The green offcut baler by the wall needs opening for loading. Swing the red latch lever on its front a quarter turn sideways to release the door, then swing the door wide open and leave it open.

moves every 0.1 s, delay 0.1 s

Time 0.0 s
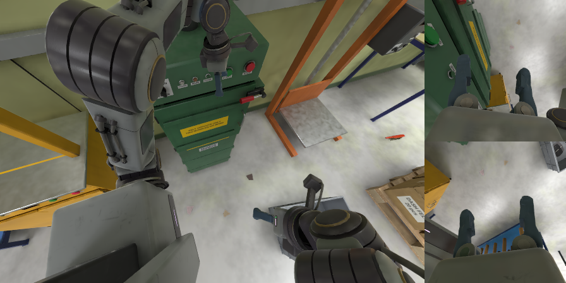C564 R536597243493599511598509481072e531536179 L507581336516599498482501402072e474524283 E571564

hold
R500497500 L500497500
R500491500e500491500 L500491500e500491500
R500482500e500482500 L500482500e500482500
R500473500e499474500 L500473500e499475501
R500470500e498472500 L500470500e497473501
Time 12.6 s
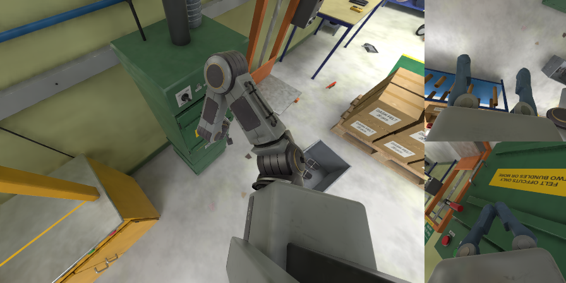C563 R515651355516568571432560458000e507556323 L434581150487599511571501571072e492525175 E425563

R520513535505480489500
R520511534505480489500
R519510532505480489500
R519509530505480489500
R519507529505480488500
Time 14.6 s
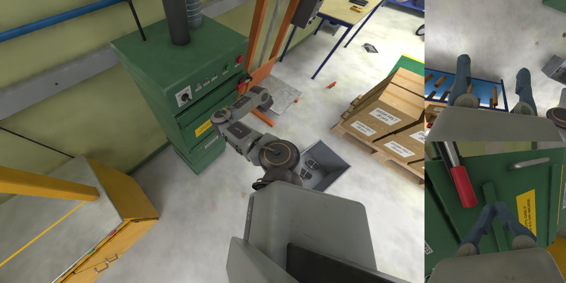C563 R543650397464555575544582462000e510614327 L434581150488599511571501571072e492525175 E425563

R502497502501497499500
hold
hold
hold
R496505507501499498500
R492511515502498497500e494471512
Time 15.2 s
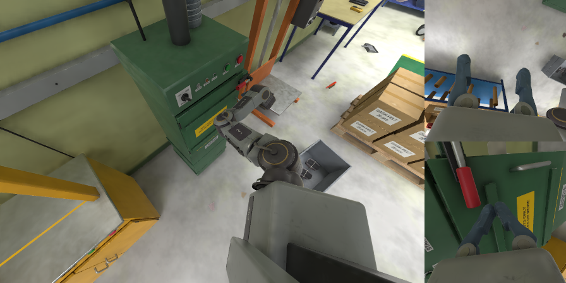C563 R543649397461554574547581465000e513617327 L434581150487599511571501571072e492525175 E425563

R487517523503496494500e495464514
R484519527504494492500
R484515527506492488500
R486506524507491487500
R489492515506492488500
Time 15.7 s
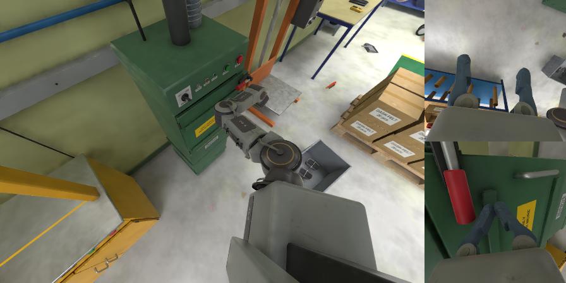C563 R538655406461554574556578472000e512606332 L434581150487599511571501571072e492525175 E425563

R493478508505493491500
R493465508503494495500
R495459509501496499500
R499457512500497501500
R504458515499497502500
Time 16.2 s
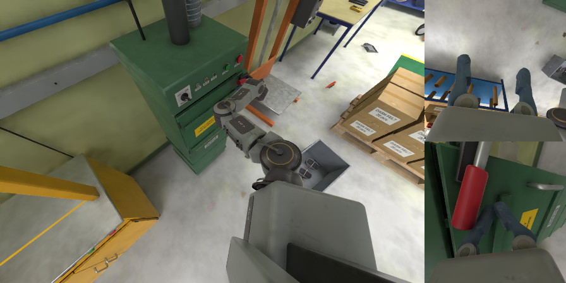C563 R537646410460554574567573483000e512607331 L434581150488599511571501571072e491525175 E425563

R511461518
R518465520499497502500
R522469524499497502500
R525474526499497503500
R525481525
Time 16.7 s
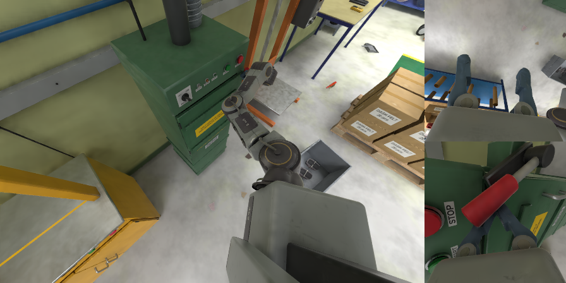C563 R541630418455553571565574486000e522604337 L434581150487599511571501571072e492525175 E425563

R523487522499498502500
R519492517
R515495513500500501500
R510497508
hold
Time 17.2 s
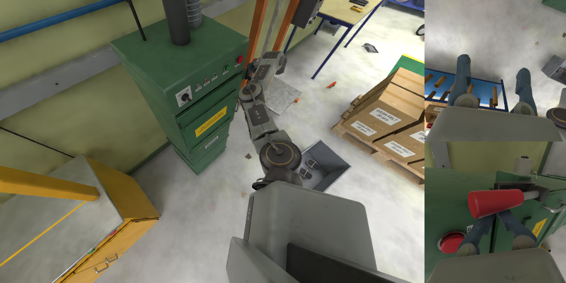C563 R549625426451553569563576486000e536596342 L434581150487599511571501571072e492525175 E425563

hold
hold
R505497494501500499534
R504496483501500498500
R506498473503500494500e484520494
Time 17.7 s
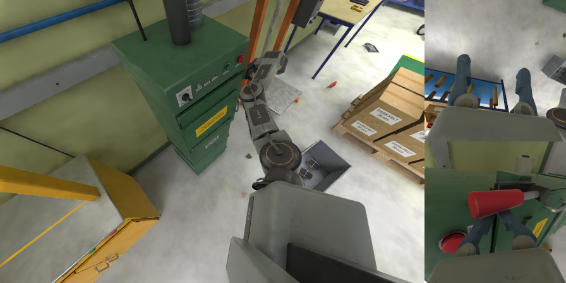C563 R549625425450553569563577486001e537596342 L434581150487599511571501571072e492525175 E425563

R507505470505500490500
R503517471506499486500
R500529472506498482500
R499542472506497480500
R497550474506497479500
